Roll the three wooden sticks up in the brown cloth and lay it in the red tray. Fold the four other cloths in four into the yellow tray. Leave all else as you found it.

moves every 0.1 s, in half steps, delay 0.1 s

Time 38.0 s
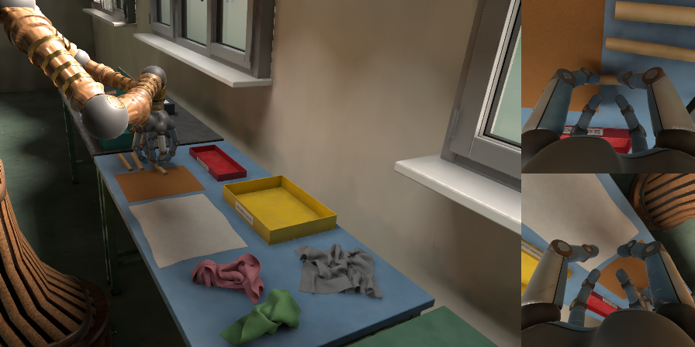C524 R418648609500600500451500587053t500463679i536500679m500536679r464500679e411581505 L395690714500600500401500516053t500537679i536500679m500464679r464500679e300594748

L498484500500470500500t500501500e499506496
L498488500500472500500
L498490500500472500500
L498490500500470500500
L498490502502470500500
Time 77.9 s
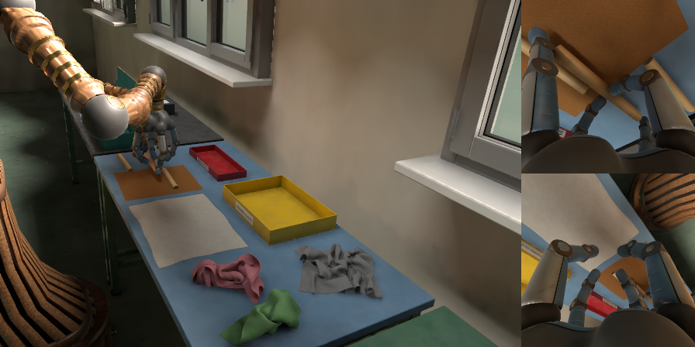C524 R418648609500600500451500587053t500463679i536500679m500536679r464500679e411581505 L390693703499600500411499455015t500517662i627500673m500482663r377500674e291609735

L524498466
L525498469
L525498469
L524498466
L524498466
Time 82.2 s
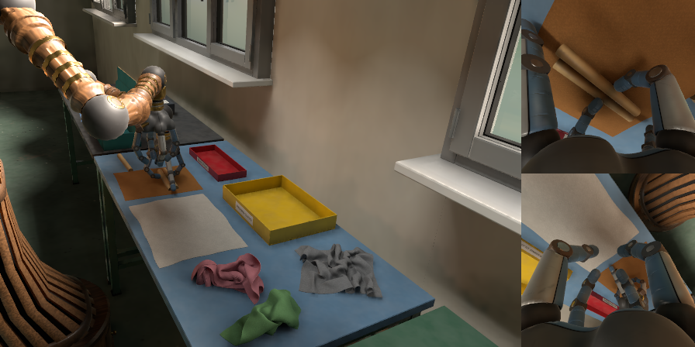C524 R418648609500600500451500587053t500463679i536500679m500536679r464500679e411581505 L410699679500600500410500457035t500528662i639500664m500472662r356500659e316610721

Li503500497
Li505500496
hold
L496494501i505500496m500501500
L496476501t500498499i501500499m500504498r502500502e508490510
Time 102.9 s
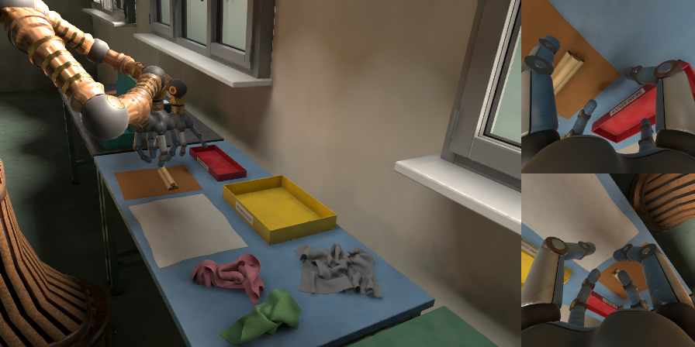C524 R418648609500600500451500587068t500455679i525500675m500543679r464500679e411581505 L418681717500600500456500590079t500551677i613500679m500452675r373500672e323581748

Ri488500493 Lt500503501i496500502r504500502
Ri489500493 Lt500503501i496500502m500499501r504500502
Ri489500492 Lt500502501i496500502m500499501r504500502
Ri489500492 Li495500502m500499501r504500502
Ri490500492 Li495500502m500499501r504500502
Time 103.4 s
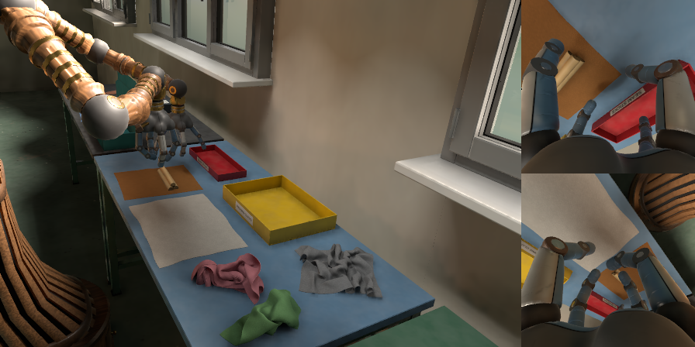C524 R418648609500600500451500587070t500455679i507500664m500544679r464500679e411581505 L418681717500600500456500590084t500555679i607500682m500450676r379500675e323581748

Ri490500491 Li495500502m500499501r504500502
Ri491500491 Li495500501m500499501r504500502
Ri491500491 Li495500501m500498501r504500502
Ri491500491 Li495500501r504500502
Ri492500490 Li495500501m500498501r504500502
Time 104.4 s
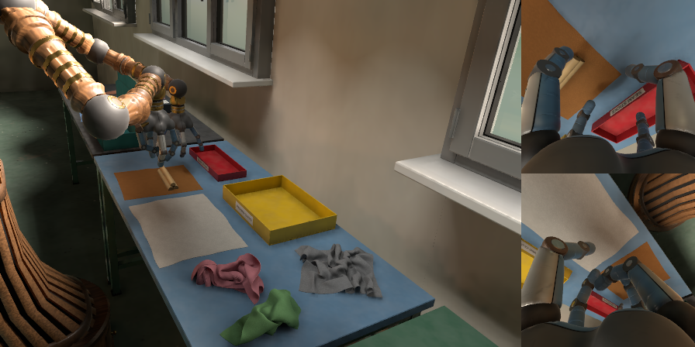C524 R418648609500600500451500587070t500455679i481500636m500544679r464500679e411581505 L418681717500600500456500590089t500555679i592500685m500446679r390500680e323581748

R498500502i495500489 Li495500501r504500502
R502504509i495500489 Li495500501r505500502
R508510518i497500491 Li495500501r505500502
R512514529i498500492 Li495500501r505500502
R514518538500502500500i500500494 Li495500501r505500501
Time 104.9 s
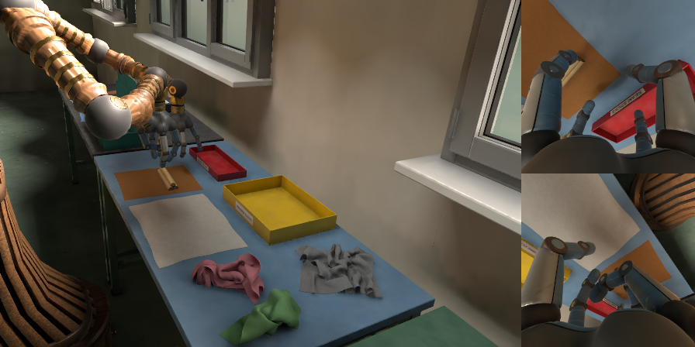C524 R419650612500600500451500587070t500455679i474500620m500544679r464500679e412581507 L418681717500600500456500590089t500555679i585500687m500446679r397500683e323581748

R516520540i500500495 Li495500501r505500501
R516520538 Li495500501r505500501
R517518536500502498500 Li495500500r505500501
R516518538i500500499 Li495500500r505500501
R516518538 Li495500500r505500501
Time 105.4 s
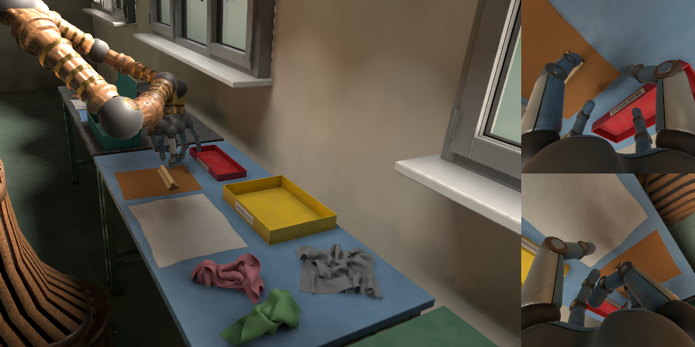C524 R425656623499600499452500588070t500455679i474500614m500544679r464500679e416585518 L418681717500600500456500590089t500555679i577500688m500446679r405500685e323581748

R516518538 Li495500500r505500501
R516520538502502498500 Li495500500r505500501
R516520538 Li495500500r505500501
R516518538 Li495500500r505500501
R516518538500502498500 Li495500500r505500501
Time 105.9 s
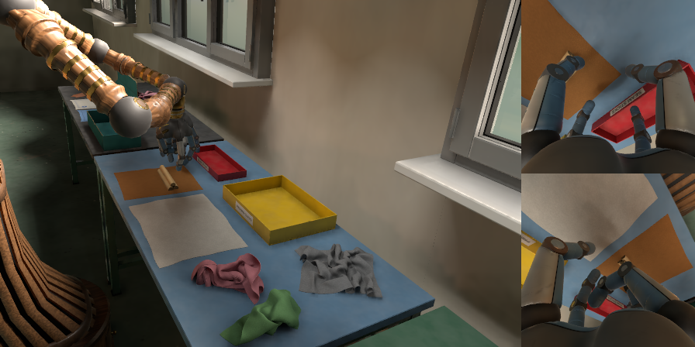C524 R430662634499600500453500588070t500455679i474500614m500544679r464500679e419587529 L418681717500600500456500590089t500555679i570500688m500446679r412500686e323581748

R517520536 Li495500500r505500501
R519520537 Li495500500r505500501
R518518539 Li495500500r505500501
R516518538502502498500 Li495500500r505500501
R517518536 Li495500500r505500501
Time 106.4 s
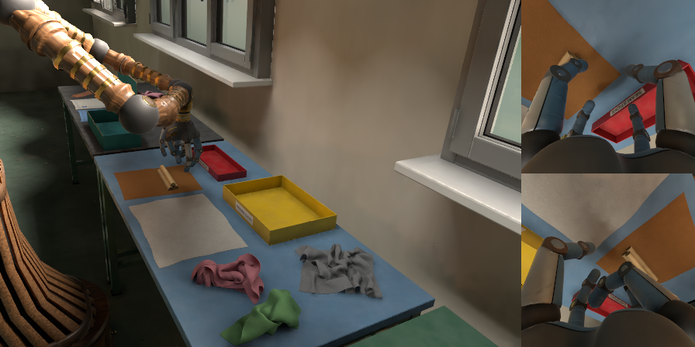C524 R435668645499600499454500589070t500455679i474500614m500544679r464500679e421589541 L418681717500600500456500590089t500555679i563500688m500446679r419500688e323581748

R517518536 Li495500500r505500500
R516520538500502498500 Li495500500r505500500
R516520538 Li495500500r505500500
R517518536 Li495500499r505500500
R519518537e507494544 Li495500499r505500500
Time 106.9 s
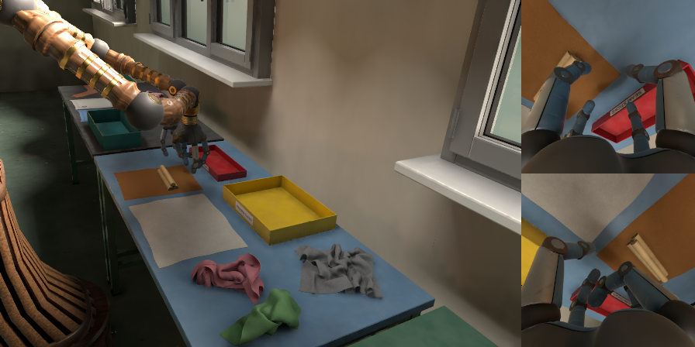C524 R441674656500600499455500589070t500455679i474500614m500544679r464500679e422590553 L418681717500600500456500590089t500555679i555500688m500446679r426500688e323581748

R515516534502502498500e507494542 Li495500499r505500500
R513514527 Li495500499r505500500
R508510520 Li495500499r505500500
R505504513 Li495500499r505500500
R503502505 Li495500499r505500500
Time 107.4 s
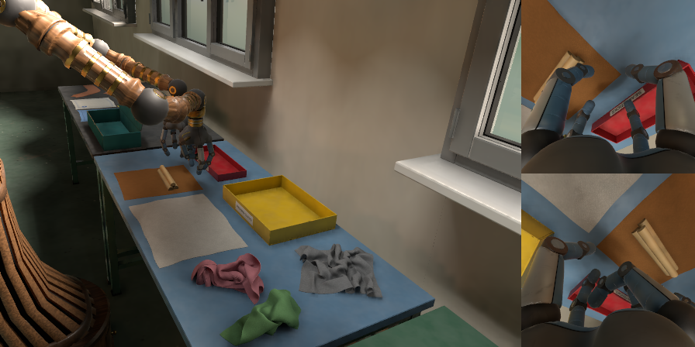C524 R445678664500600500456500590070t500455679i474500614m500544679r464500679e423589563 L418681717500600500456500590089t500555679i548500686m500446679r434500688e323581748

Li496500499r505500500
R496498499 Li496500499r505500500
Li496500499r505500500
Rr506500501 Li496500499r505500500
Li496500499r505500500
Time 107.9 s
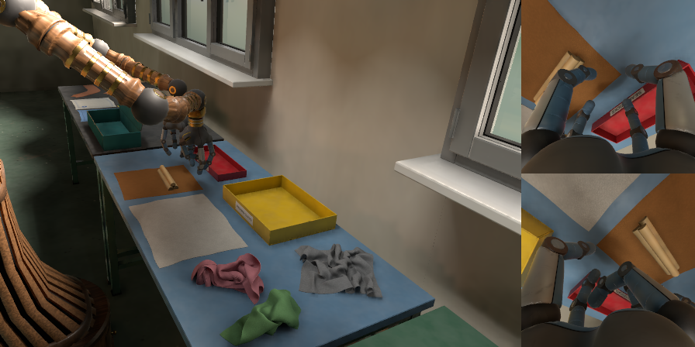C524 R445678664500600500456500590070t500455679i474500614m500544679r464500679e423589563 L418681717500600500456500590089t500555679i542500685m500446679r441500688e323581748

Rr513500495 Li496500499r505500500
Rr513500495 Li496500499r505500499
Rr513500494 Li496500499r505500499
Rr512500494 Li496500499r505500499
Rr512500493 Li496500499r505500499
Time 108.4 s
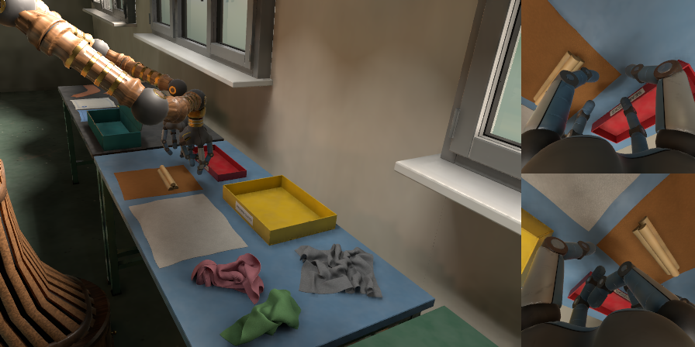C524 R445678664500600500456500590070t500455679i474500614m500544679r481500674e423589563 L418681717500600500456500590089t500555679i536500683m500446679r448500688e323581748

Rr512500493 Li496500499r505500499
Rr511500492 Li496500499r505500499
Rr511500492 Li496500499r505500499
Rr510500492 Li496500498r505500499
Rr510500491 Li496500498r505500499
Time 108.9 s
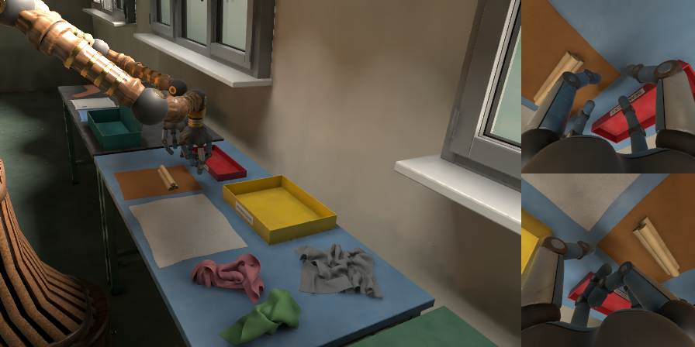C524 R445678664500600500456500590070t500455679i474500614m500544679r499500663e423589563 L418681717500600500456500590089t500555679i531500682m500446679r455500686e323581748

Rr510500491 Li496500498r504500499
Rr509500491 Li496500498r504500499
Rr509500490 Li496500498r504500499
R500498498r508500490 Li496500498r504500499
Rr508500490 Li496500498r504500499
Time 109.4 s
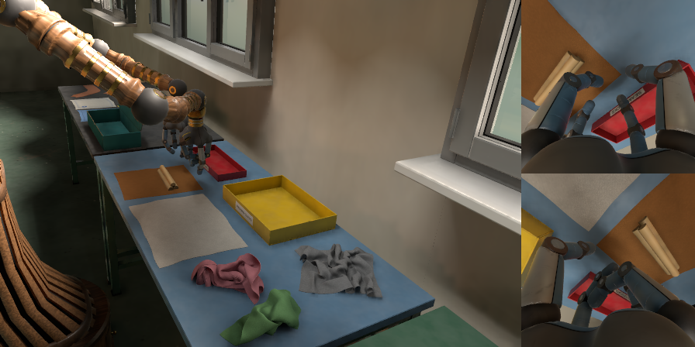C524 R445678664500600500456500590070t500455679i474500613m500544679r513500649e423589563 L418681717500600500456500590089t500555679i525500679m500446679r461500685e323581748

R498498498r507500490 Li496500498r504500499
Rr507500490 Li496500498r504500499
Rr507500489 Li496500498r504500499
Rr507500489 Li496500498r504500499
Li496500498r498500500
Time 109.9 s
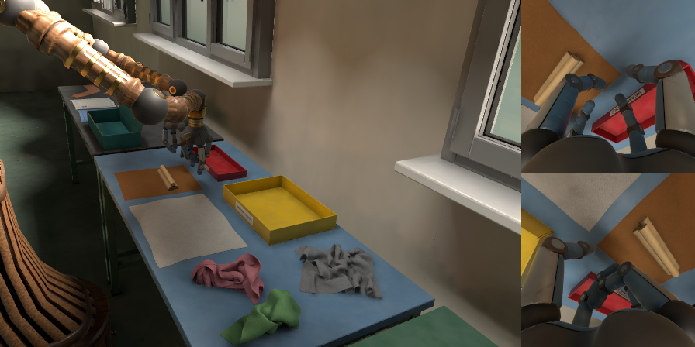C524 R445678664500600500456500590070t500455679i474500611m500544679r516500643e423589563 L418681717500600500456500590089t500555679i519500676m500446679r467500683e323581748

Rr507500489 Li496500498r498500500
Li496500498r498500500
Li496500498r498500500
Rr507500489 Li496500498
Li496500498
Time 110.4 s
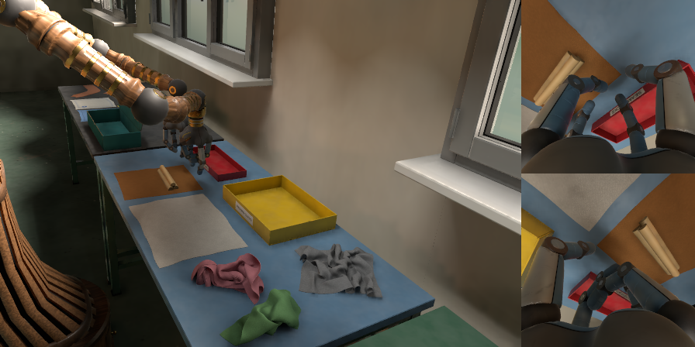C524 R445678664500600500456500590070t500455679i474500611m500544679r516500642e423589563 L418681717500600500456500590089t500555679i513500673m500446679r465500683e323581748

Li496500498r498500500
Li496500498
Rr507500489 Li496500498r498500500
Rt500501500 Li496500498r498500500
Li496500498
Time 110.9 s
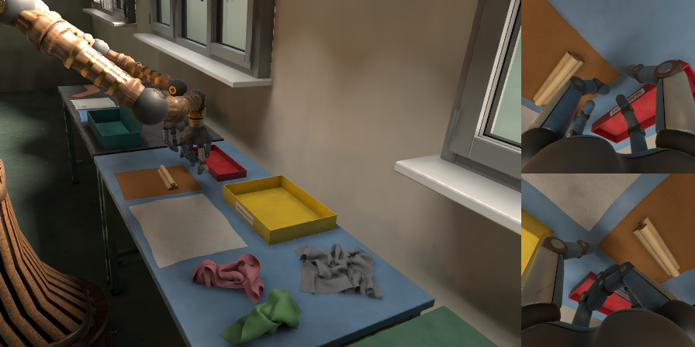C524 R445678664500600500456500590070t500455679i474500610m500544679r516500641e423589563 L418681717500600500456500590089t500555679i508500670m500446679r463500683e323581748

Rt500502499 Li496500498r498500500
Li496500497
Li496500497r498500500
Rt500501499 Li496500497
Rt500502499 L498498498i497500497r498500500
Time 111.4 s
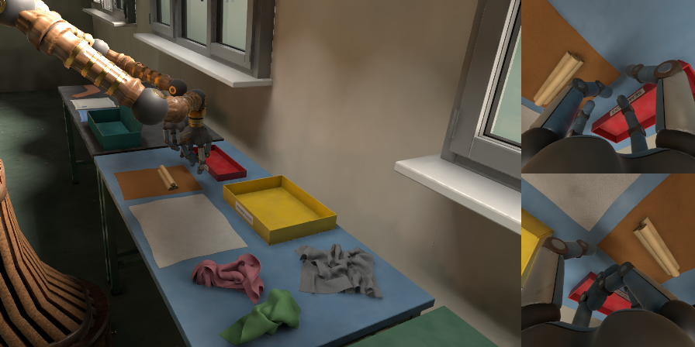C524 R445678664500600500456500590068t500457678i474500610m500544679r516500641e423589563 L418681717500600500456500590089t500555679i502500667m500446679r460500683e323581748

Rt500502499 Li497500497
Rt500502499 Li497500497r498500500
Li497500497
Li497500497r498500500
R498500500t500501499r506500490 Li491500492r495500499
R500504502498500502500 L501502496500500502500i491500492r495500499
R499510506497500505500 L505508495497500505500i492500492
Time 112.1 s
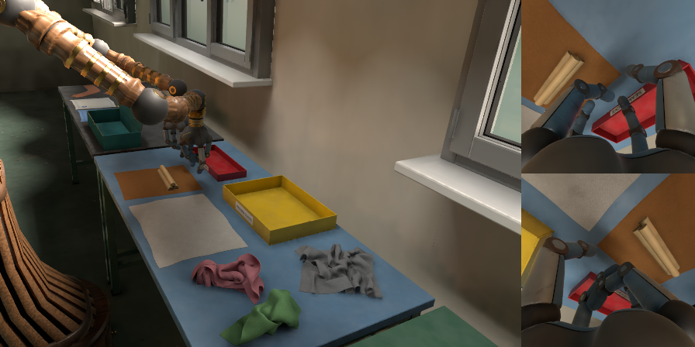C524 R445678664500600500456500590065t500460676i474500610m500544679r516500641e423589563 L418681717500600500456500590089t500555679i495500660m500446679r457500683e323581748

R500516510496500507500 L509512494496500507500i492500491r500500498
R501520513496500509500 L514514493496500509500i492500491r502500498
R501520513494500509500 L513514495496500509500i493500491
R501520513494500509500 L512514492496500509500i493500491r503500498
R501518515496500509500 L512514492496500509500i493500490
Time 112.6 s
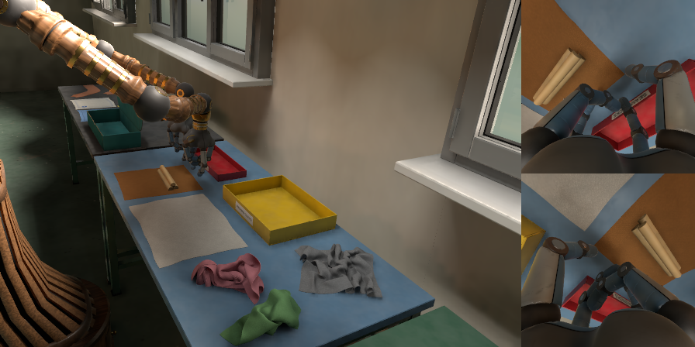C524 R446683667492600495456501590064t500461675i474500610m500544679r516500641e423589572 L421685715492600496456500590089t500555679i482500646m500446679r455500680e330581743

R499518512496500509500 L512514492496500509500i494500490
R500518510496500507500 L511514494496500509500i495500491
R500516510496500507500 L509512494496500507500i497500493
R498510508497500505500 L505508495497500503500i498500494
R497504503498500502500 L503504497498500502500i499500495
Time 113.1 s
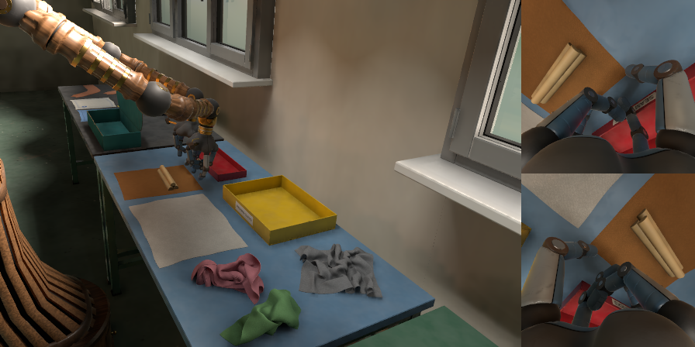C524 R446689671483598491456501590064t500461675i474500610m500544679r516500641e421588584 L425689714483598491456500590089t500555679i474500632m500446679r458500679e340582734

R498502500 Li500500496
R498500500500500500500 L498498498i500500496
Li500500496
Li500500496
Lt500490500i500500496r505500501
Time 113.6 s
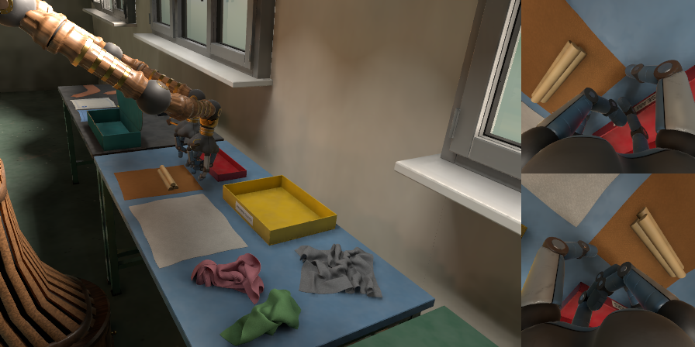C524 R446690672482598490456501590064t500461675i474500610m500544679r516500641e421588587 L425690713482598490456501590089t500555679i473500625m500446679r458500679e341582733

Li500500496
Li500500496r511500496
Li500500496r511500496
Li501500496r511500496
Li501500496r511500495
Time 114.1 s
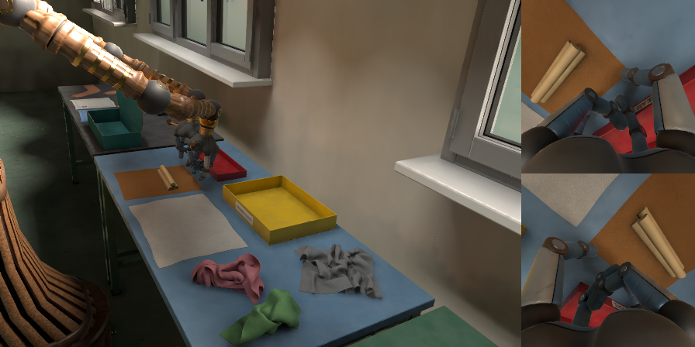C524 R446690672482598490456501590064t500461675i474500610m500544679r516500641e421588587 L425690713482598490456501590079t500545679i473500620m500446679r466500678e341582733

Li501500496r511500495
Lr511500494
Lr510500494
Li500500499r510500494
Lr510500493
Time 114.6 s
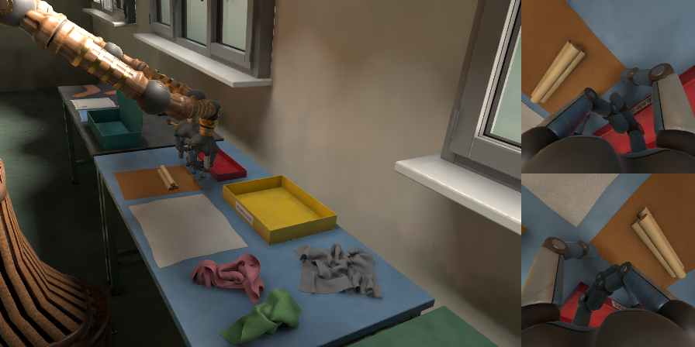C524 R446690672482598490456501590064t500461675i474500610m500544679r516500641e421588587 L425690713482598490456501590079t500545679i474500614m500446679r484500669e341582733

Lr509500493
Lr509500493
Lm500506501r505500500
Lm500505501r505500499
Lm500505501r505500499
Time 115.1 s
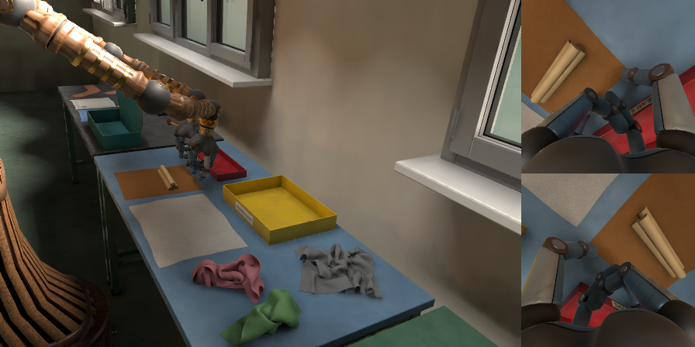C524 R446690672482598490456501590064t500461675i474500610m500544679r516500641e421588587 L425690713482598490456501590078t500545679i474500613m500446679r497500660e341582733

Lm500505501r506500498
Lm500505501r506500498
Lm500505501r506500497
Lm500505501r507500495
Lm500505501r507500495
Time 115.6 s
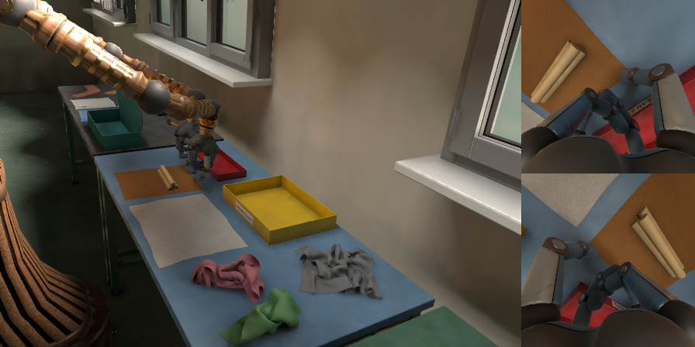C524 R446690672482598490456501590064t500461675i474500610m500544679r516500641e421588587 L425690713482598490456501590070t500545679i474500613m500454681r505500659e341582733

Lm500505501r507500495
Lm500505501r507500495
Lm500505501r506500495
Lm500506500
Lm500507499
